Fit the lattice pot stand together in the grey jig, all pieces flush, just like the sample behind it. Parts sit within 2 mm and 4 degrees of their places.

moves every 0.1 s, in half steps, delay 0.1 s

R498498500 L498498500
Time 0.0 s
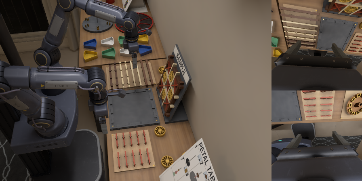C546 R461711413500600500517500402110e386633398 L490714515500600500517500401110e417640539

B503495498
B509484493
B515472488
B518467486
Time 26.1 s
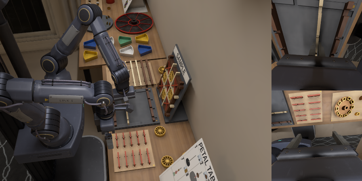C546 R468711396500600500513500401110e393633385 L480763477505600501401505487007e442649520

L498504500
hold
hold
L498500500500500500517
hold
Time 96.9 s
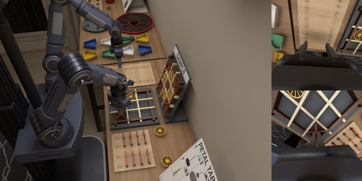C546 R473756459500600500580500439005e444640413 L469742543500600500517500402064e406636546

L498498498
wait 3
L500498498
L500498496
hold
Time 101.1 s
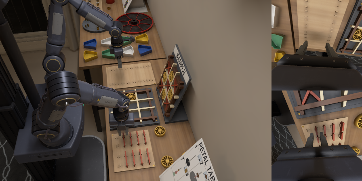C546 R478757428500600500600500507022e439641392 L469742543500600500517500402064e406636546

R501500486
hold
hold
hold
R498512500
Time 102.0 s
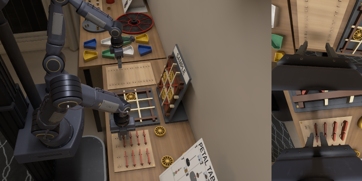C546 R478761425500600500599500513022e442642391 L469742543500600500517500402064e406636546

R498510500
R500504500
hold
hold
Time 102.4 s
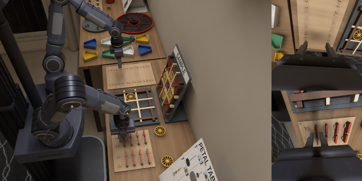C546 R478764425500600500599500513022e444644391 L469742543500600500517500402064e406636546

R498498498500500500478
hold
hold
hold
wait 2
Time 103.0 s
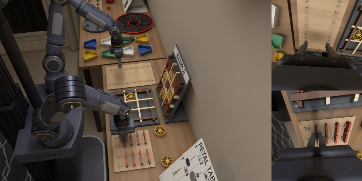C546 R478764425500600500599500513006e444644391 L469742543500600500517500402064e406636546

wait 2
R498496500
R498478500
R503456506500496498500
R516452523500486500500
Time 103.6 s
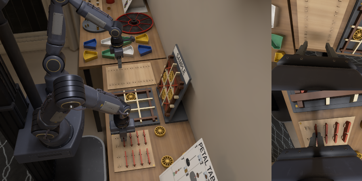C546 R478762425500600500599500513005e442643391 L469742543500600500517500402064e406636546

R527460540500476500500
R537476553500470500500
R541490559500466500500
R541496561500466500500
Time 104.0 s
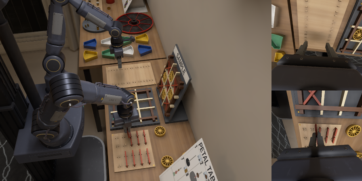C546 R484754433500600500596500528005e442642392 L469742543500600500517500402064e406636546

R541496559502466500500
R541496559502464500500
R541496559500466498500
R541496561500466498500
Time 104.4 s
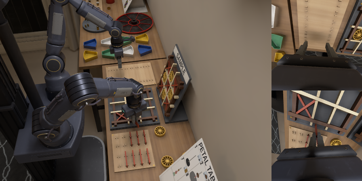C546 R493753446499600500585500553005e452648398 L469742543500600500517500402064e406636546

R541496561500464500500
R541502557500466500500
R539508553502468498500
R525520536502478498500
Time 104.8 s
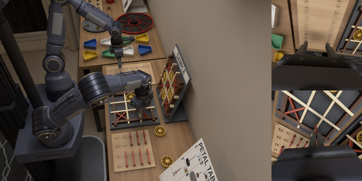C546 R502753459499600500569501573005e461654405 L469742543500600500517500402064e406636546

R509528515
R500520504500498500500
hold
hold
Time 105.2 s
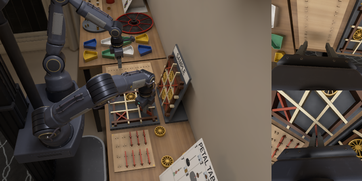C546 R505758464500600500561500579005e466659409 L469742543500600500517500402064e406636546

R500498498
hold
R500502498
R500504498
R500506498
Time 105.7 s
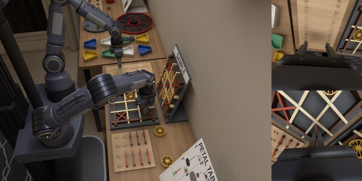C546 R506758464500600500561500579005e466660409 L469742543500600500517500402064e406636546

R500508498500500498500
R498512500
R498518500
R498520500
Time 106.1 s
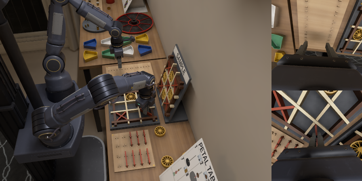C546 R506761464500600500561500579005e467660410 L469742543500600500517500402064e406636546

R498518498
R498510498
hold
hold
R498502498500500500517
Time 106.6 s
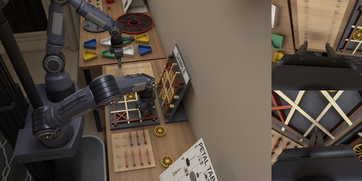C546 R506764464500600500561500579005e468662411 L469742543500600500517500402064e406636546

hold
hold
hold
hold
R498498500
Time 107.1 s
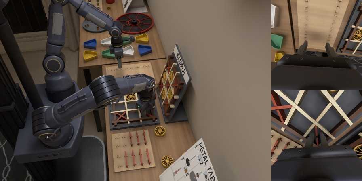C546 R506764464500600500561500579022e468662411 L469742543500600500517500402064e406636546

R498486500
R498464498
R493452485502506500500
R482450457500514500500
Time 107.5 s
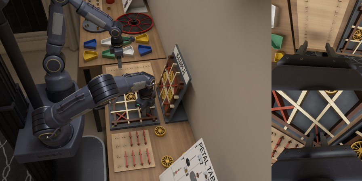C546 R506759464500600500561500579022e467660410 L469742543500600500517500402064e406636546

R474464430500524500500
R466484411500532500500
R461498401500534500500
R459502397500536502500
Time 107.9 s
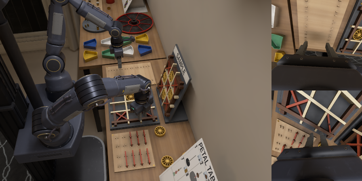C546 R500754448501600500575499566022e458652400 L469742543500600500517500402064e406636546

R459502395500536502500
R459502399500534500500
R459502399500534500500
R461502399498536500500
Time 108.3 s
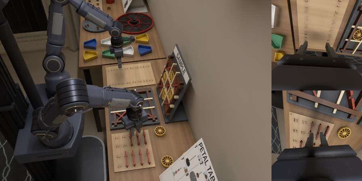C546 R491754426501600501590499544022e446645389 L469742543500600500517500402064e406636546

R461502399498536500500
R462502407500532500500
R469500424500526500500
R479500446500518502500
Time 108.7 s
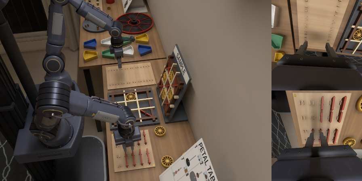C546 R484755405501600500598499520022e434641383 L469742543500600500517500402064e406636546

R487500469500510502500
R493500485
hold
hold
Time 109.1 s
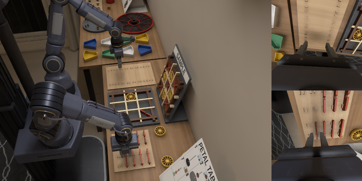C546 R482755399500600501599500513022e430640381 L469742543500600500517500402064e406636546

hold
R498510502
R498522502
R498528502
R498524500
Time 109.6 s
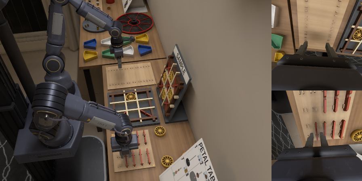C546 R482758399500600500599500513022e432641381 L469742543500600500517500402064e406636546

R498518500
R498510500
R498504500
hold
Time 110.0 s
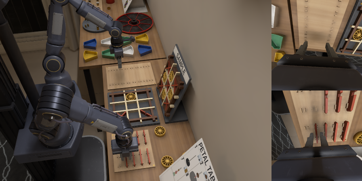C546 R482762399500600500599500513022e435643381 L469742543500600500517500402064e406636546

hold
R498498500500500500478
hold
hold
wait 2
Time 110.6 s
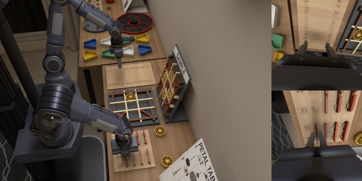C546 R481762399500600500599500513010e435643380 L469742543500600500517500402064e406636546

hold
R498496500
R498480500
R501460506500502498500
R508452525500510498500
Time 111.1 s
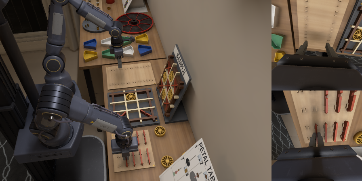C546 R481761399500600500599500513005e434642381 L469742543500600500517500402064e406636546

R518456549500518500500
R528472572498524502500
R532488588500530502500
R532496594500532500500
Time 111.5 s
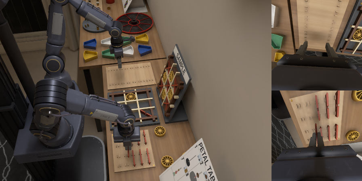C546 R485752408500600500600500501005e433640384 L469742543500600500517500402064e406636546

R532496594500532498500
R534496591500532498500
R534496591502532500500
R534496591502532500500
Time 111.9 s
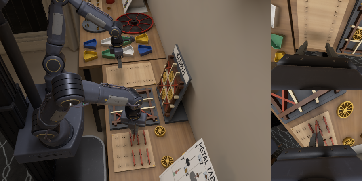C546 R493751429500600499597499477005e444643394 L469742543500600500517500402064e406636546

R534496591500532500500
R534496591500532500500
R532498590502530498500
R529502584502528498500
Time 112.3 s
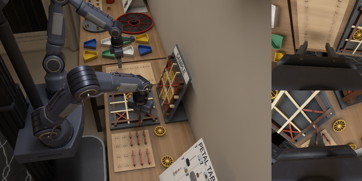C546 R500751449499600499589500454005e453647406 L469742543500600500517500402064e406636546

R526510570500526500500
R516522541500516500500e527526532
R505528516
R500518502
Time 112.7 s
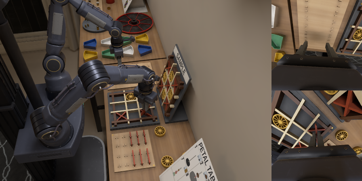C546 R505753464499600499580500439005e459652418 L469742543500600500517500402064e406636546

hold
hold
hold
R500502498
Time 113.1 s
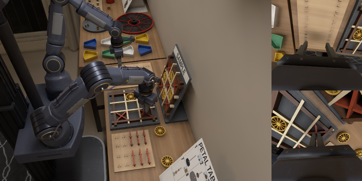C546 R506756464500600500579500439005e460653418 L469742543500600500517500402064e406636546

R500504498
R498506498502502498500
R498508500
R498510500500500500500
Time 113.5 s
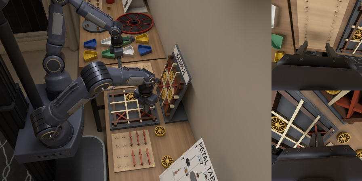C546 R506757464501600500579500439005e460653418 L469742543500600500517500402064e406636546

R498512498
R500512498
R500512498
hold
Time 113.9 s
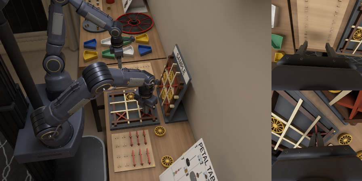C546 R506760464500600500579500439005e461654419 L469742543500600500517500402064e406636546

hold
hold
R498500500500500500517
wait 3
R498500498
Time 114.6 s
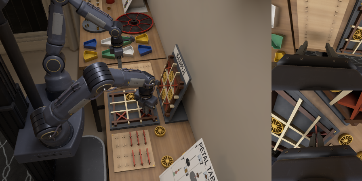C546 R506761464500600500579500439005e462655419 L469742543500600500517500402064e406636546

hold
R496486494500498500500
R493464489500494500500
R486460475500486500500
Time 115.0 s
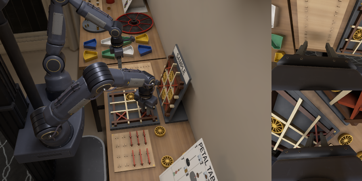C546 R505759464500600500580500440022e460653417 L469742543500600500517500402064e406636546

R476474456500474500500
R471492442500466500500
R471500440500464500500
R469504440500464500500
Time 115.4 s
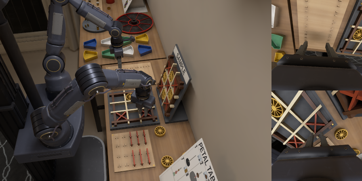C546 R501754455500600500589500454022e457650410 L469742543500600500517500402064e406636546

R467504441500466500500
R467504439500466500500
R469504440500464500500
R469504440500464500500
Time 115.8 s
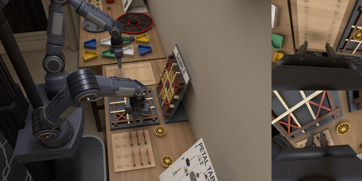C546 R495755442500600500598500479022e451647400 L469742543500600500517500402064e406636546

R469506440500464500500
R471504446500468500500
R476502456500474500500
R483502469500484500500
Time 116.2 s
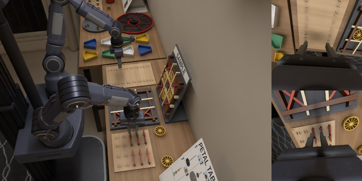C546 R489757430500600500600500505022e446645392 L469742543500600500517500402064e406636546

R491502487500494500500
hold
hold
R498510500
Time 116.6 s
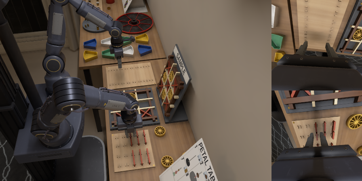C546 R487757426500600501599500513022e443644389 L469742543500600500517500402064e406636546

R498522500
R498528500
R498526500
R496518500
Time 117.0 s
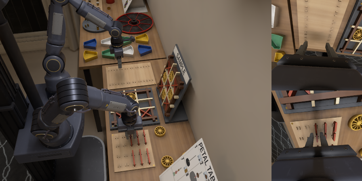C546 R487761426500600500599500513022e446646390 L469742543500600500517500402064e406636546

R498510500
hold
hold
R498498498500500500478
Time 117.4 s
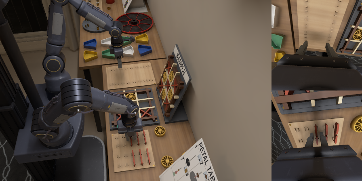C546 R487764426500600500599500513022e448647391 L469742543500600500517500402064e406636546

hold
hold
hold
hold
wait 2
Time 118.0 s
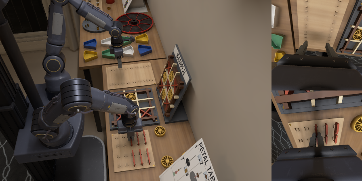C546 R486764426500600500599500513006e448647390 L469742543500600500517500402064e406636546

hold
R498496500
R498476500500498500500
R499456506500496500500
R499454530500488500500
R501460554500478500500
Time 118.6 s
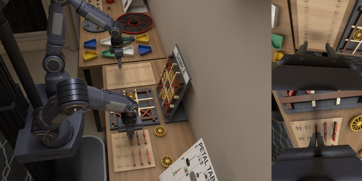C546 R486759427500600500599500514006e445645390 L469742543500600500517500402064e406636546

R502474572500468500500
R501490578500466500500
R501496580500466500500
R501496582500464500500
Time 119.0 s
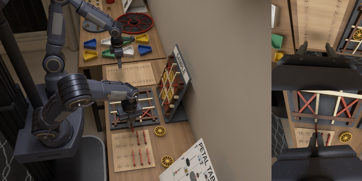C546 R487754441500600500594500534006e447645395 L469742543500600500517500402064e406636546

R501496580500464500500
R501496580500464500500
R501496580502464500500
R503496580502466500500
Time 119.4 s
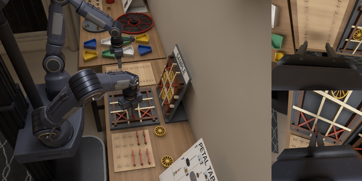C546 R487753458500600499581501558005e455649404 L469742543500600500517500402064e406636546

R503500578502466498500
R500508570500470498500
R498520544500480500500
R500528522502490500500
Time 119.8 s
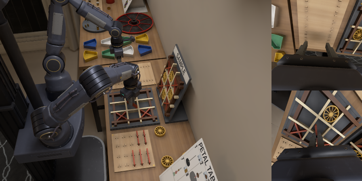C546 R488754475500600500564500576005e461654414 L469742543500600500517500402064e406636546

R500520504
R498508498
hold
hold
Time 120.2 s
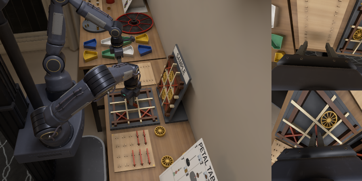C546 R488758478500600501561500579005e463656417 L469742543500600500517500402064e406636546

R498500500498500500500
R498504500
R498506500
R500508498
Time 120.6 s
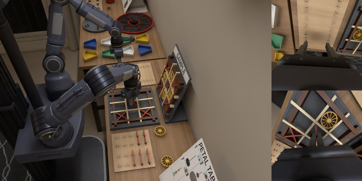C546 R488759478500600500561500579005e464657417 L469742543500600500517500402064e406636546

R500514498
R498520498
R498520498
R498518498
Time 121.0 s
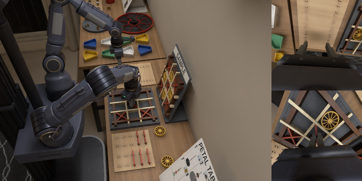C546 R488762478500600500561501579005e465658418 L469742543500600500517500402064e406636546

R498510498
hold
hold
R498504500500500500517
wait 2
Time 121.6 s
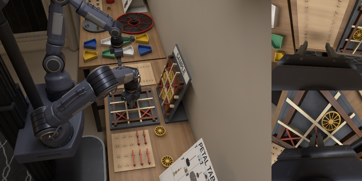C546 R488764478500600500561500579005e465659419 L469742543500600500517500402064e406636546

hold
hold
hold
R500486498
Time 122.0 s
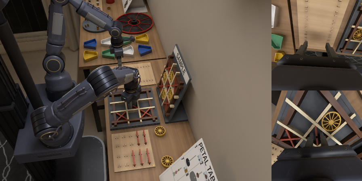C546 R488764478500600500561500579022e466659419 L469742543500600500517500402064e406636546

R500464498
R499452484500504500500
R498450458500510500500
R500462430500520500500
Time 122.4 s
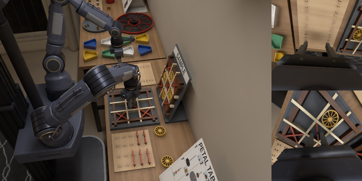C546 R488757476500600500563500578022e463656417 L469742543500600500517500402064e406636546

R500484410500526500500e472476434
R501498398500530500500
R501502392500530500500
R501502392500530500500
